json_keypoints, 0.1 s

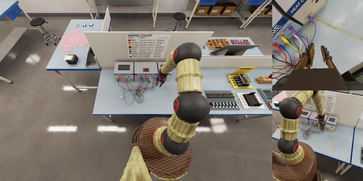R 592 -70 129, 9 -6 -99, -61 -79 -1, 26. Base. Head 0 63. Camera 43 191 1086, 45 0 -90, 0 -100 0
{"arm": {"points": [581.3, -63.1, 248.1, 606.1, -52.1, 129.0, 577.9, -88.3, 128.6]}, "base": [0.0, 0.0, 0.000], "head": [-0.002, 1.103]}

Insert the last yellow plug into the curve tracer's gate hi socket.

{"arm": {"points": [559.7, -95.5, 242.7, 585.4, -92.5, 123.3, 546.5, -116.8, 123.1]}, "base": [0.0, 0.1, 0.000]}
